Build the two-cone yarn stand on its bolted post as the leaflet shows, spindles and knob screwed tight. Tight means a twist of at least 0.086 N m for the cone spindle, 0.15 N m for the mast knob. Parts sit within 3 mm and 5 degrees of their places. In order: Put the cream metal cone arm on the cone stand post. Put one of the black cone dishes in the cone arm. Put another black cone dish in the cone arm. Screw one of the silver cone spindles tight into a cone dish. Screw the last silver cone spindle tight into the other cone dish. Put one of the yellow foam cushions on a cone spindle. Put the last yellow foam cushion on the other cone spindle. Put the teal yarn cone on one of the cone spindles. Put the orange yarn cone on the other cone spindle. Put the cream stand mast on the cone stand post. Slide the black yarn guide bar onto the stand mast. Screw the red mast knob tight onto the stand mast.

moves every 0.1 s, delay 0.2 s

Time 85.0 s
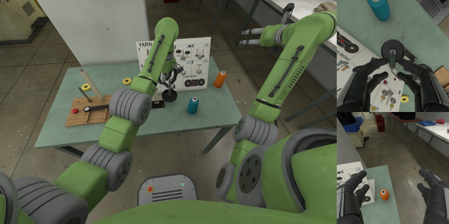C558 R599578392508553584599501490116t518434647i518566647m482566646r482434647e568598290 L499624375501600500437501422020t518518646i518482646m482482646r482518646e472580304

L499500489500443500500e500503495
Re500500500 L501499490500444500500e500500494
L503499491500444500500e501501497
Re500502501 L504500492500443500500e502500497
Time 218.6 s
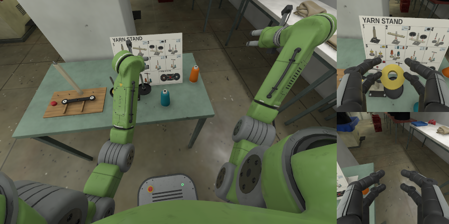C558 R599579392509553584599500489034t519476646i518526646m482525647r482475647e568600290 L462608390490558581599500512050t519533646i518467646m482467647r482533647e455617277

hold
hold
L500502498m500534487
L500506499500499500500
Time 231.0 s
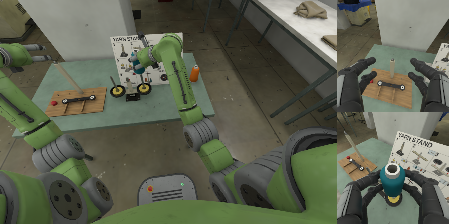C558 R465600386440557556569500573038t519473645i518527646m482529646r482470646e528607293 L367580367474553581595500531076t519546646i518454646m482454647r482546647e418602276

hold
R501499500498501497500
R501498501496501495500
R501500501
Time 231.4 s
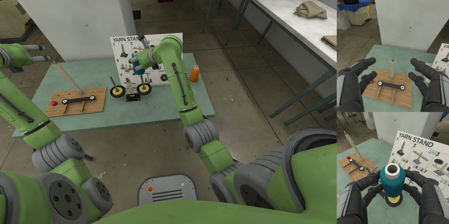C558 R464601386441558556569500573038t518473645i518527646m482529646r482470646e528608292 L367580367474553581595500531076t519546646i518454646m482454647r482546647e417602276

R501503500499500499500
R502507499
R502509498
R502514499
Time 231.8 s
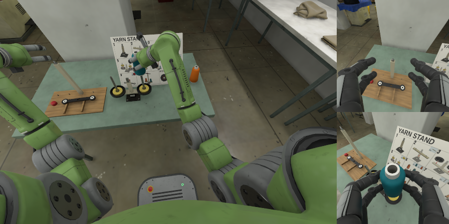C558 R464602387444562554569499572038t518473645i518527646m482529646r482470646e527606294 L367580367474553581595500531076t519546646i518454646m482454647r482546647e418602276

R501518499
R501522499
R501525499
R501526499
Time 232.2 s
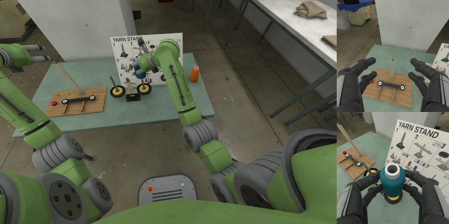C558 R464609387444562554569499572038t518473645i518527646m482529646r482470646e527609292 L367580367474553581595500531076t519546646i518454646m482454647r482546647e417602276

R502527499
R502525499
R501522499
R501518499
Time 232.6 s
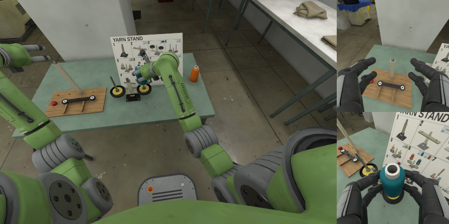C558 R465621387444562554569499572038t518473645i518527646m482529646r482470646e529614289 L367580367474553581595500531076t519546646i518454646m482454647r482546647e417602276

R501515499
R501512499
R501509499
R501505499
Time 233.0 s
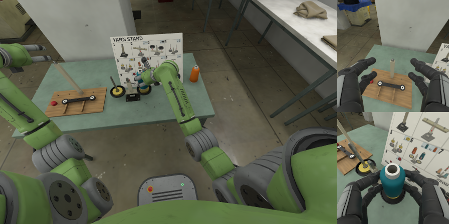C558 R464629387444562555569499572038t518473645i518527646m482529646r482470646e530617287 L367580367474553581595500531076t519546646i518454646m482454647r482546647e417602276

R501503499
R501502499
R502501499
R503500499500500501500
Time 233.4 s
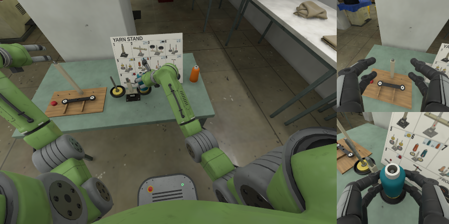C558 R464632387444562554569500572038t518473645i518527646m482529646r482470646e530619287 L367580367474553581595500531076t519546646i518454646m482454647r482546647e417602276

R504501499500500503500
R505502499499500505500
R505502500499500505500
R504502500500500504500
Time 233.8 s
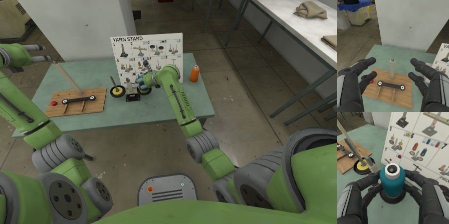C558 R465632387442561554569502572038t518473645i518527646m482529646r482470646e531619286 L367580367474553581595500531076t519546646i518454646m482454647r482546647e418602276

R504502499
R502500499500500501500t500518495m500469489r500531489
R501499499500500501500
hold
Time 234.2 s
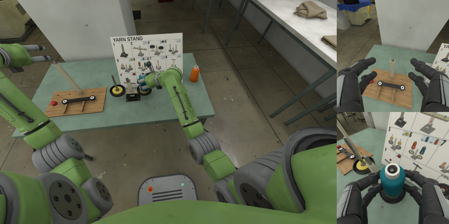C558 R467633387439558554569505572038t518473645i518527646m482529646r482470646e533621285 L367580367474553581595500531076t519546646i518454646m482454647r482546647e417602276

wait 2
R500498499t500517495i500472489m500470489r500530490
Rt500516495i500472490m500471490r500529490
R500499498i500473490
hold
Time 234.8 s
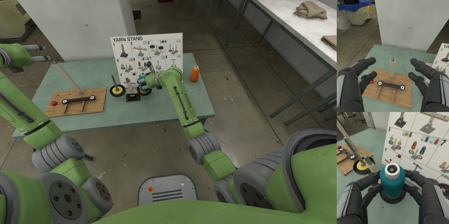C558 R466633387439558554569506572038t519473646i518527646m482529646r482470646e533621285 L367580367474553581595500531076t519546646i518454646m482454647r482546647e417602276

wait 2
Rt500508498i500486496m500485496r500515496
Rt500501500i500499500m500499500r500501500
Rt500499500i500501500m500501500r500499500
Rt500499500i500501500m500501500r500499500
Rt500498500i500501500m500501500r500499500
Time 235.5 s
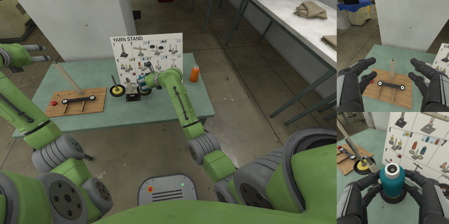C558 R466633387439558554569506572042t519472646i518529646m482531646r482469646e533621285 L367580367474553581595500531076t519546646i518454646m482454647r482546647e417602276

R501500499t500498500i500502500m500502500r500498500
Rt500491500i500510500m500509500r500491500
R502498498t500486500i500515500m500515500r500486500
R507494494t500485500i500515500m500514500r500486500
R513489488r500492500
R521482480
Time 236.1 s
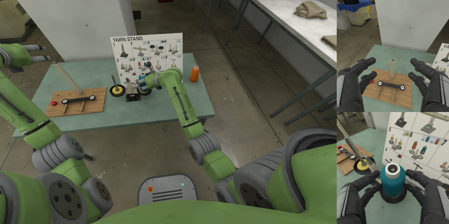C558 R466633387439558554569506572061t519462646i518538647m482539646r482460646e533621285 L367580367474553581595500531076t519546646i518454646m482454647r482546647e417602276

R530476476500501500500
R540478484500505500500
R548482497500510499500
R551488511500514499500
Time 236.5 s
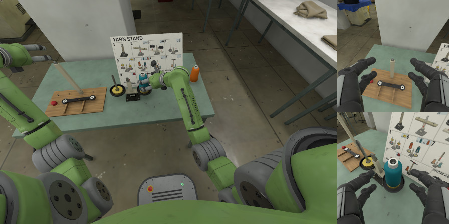C558 R477625378440557556570505571079t519452646i518548646m482548646r482452646e538622276 L367579367474553581595500531076t519546646i518454646m482454647r482546647e417602276

R550493520500517499500
R549496524501518499500
R549498525501519499500
R548499527501519499500
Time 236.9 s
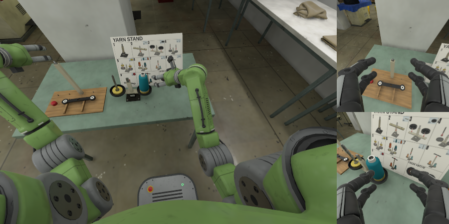C558 R496621382451558565582505557079t519452646i518548646m482548646r482452646e541621275 L367580367474553581595500531076t519546646i518454646m482454647r482546647e417602276

R547500528501519498500
R547502528501519498500
R547503529501519499500e503500517
R546505530501519499500
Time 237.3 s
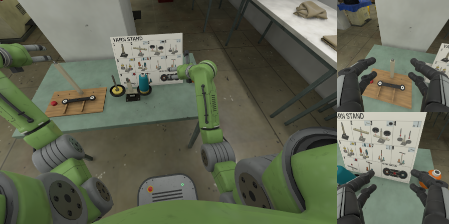C558 R517620394471558576594503533079t519452646i518548646m482548646r482452646e543620278 L367579367474553581595500531076t519546646i518454646m482454647r482546647e417602276

R543507529500518498500
R537510526501515498500
R531513521501513499500
R520515515501509499500
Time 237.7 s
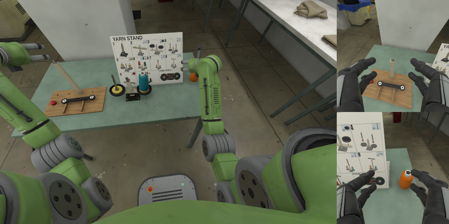C558 R536622407493558581600502507080t519452646i518548646m482548646r482452646e545618286 L367578367474553581595500531076t519546646i518454646m482454647r482546647e417602276

R511515510501505499500
R505510504
hold
hold
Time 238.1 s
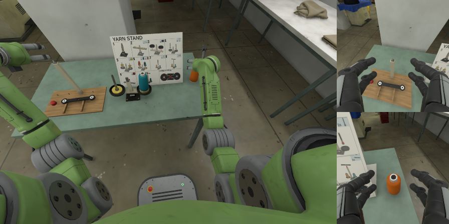C558 R546629414505557582600500494079t519452646i518548646m482548646r482452646e545618290 L367578367474553581595500531076t519546646i518454646m482454647r482546647e417602276

hold
R500505501e500494500
R500511503e500496500
R500517505e500501501
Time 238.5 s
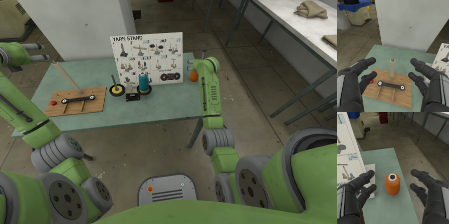C558 R546629415505557582600500494080t519452646i518548646m482548646r482452646e545619290 L367579367474553581595500531076t519546646i518454646m482454647r482546647e417602276

R500523506e500507504 Le500500501
R500523506
R501523505 L501499499
R501519504
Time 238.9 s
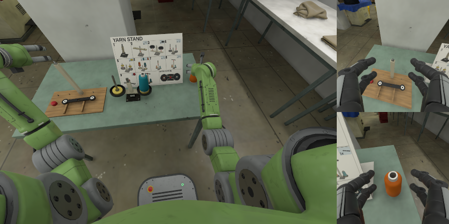C558 R546639417505557582600500494079t519452646i518548646m482548646r482452646e545619290 L367580367474553581595500531076t519546646i518454646m482454647r482546647e417602276

R501517503
R501513502
R501508502
hold
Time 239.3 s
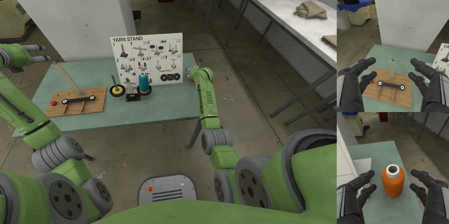C558 R546647419505557582600500494079t519452646i518548646m482548646r482452646e545622291 L367579367474553581595500531076t519546646i518454646m482454647r482546647e417602276

hold
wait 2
Rt499507500i500494500m500494500r500506500
Rt499513500i500488500m500488500r500512500
Rt500512500i500488500m500487500r500512500
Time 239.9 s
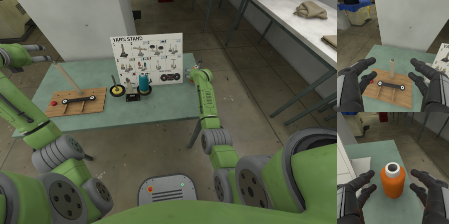C558 R546649420505557582600500494079t519453646i518548646m482548646r482452646e545622292 L367579367474553581595500531076t519546646i518454646m482454647r482546647e418602276

Rt500511500i500488500m500488500r500512500
Rt500510500i500488500m500488500r500512500
Rt500505500i500492499m500492499r500508499
Rt500501500i500499500m500501500r500501500
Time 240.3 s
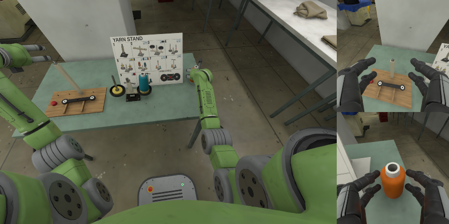C558 R546649420505557582600500494053t518466646i518535646m482535646r482465646e545622292 L367580367474553581595500531076t519546646i518454646m482454647r482546647e418602276

Rt500502500i500497500m500496500r500504500
Rt500512497i500483496m500482496r500518496
Rt500521494i500470490m500469490r500530490
Rt500523492i500467487m500466487r500534487
Rt500519493i500472489m500470489r500530489
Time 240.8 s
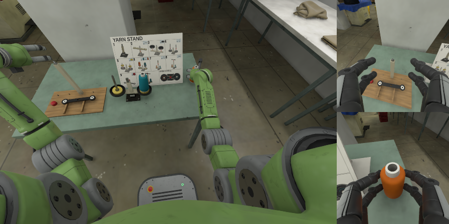C558 R546649420505557582600500494039t518473646i518528646m482530647r482471647e545622292 L367579367474553581595500531076t519546646i518454646m482454647r482546647e418602276

Rt500516494i500475491m500474491r500526491
Rt500514496i500478493m500477493r500523493
R500495499t500513496i500480493m500478493r500522493
R500487499i500481494m500479494r500521494
R498476499500499500500t500512496m500480494r500520494
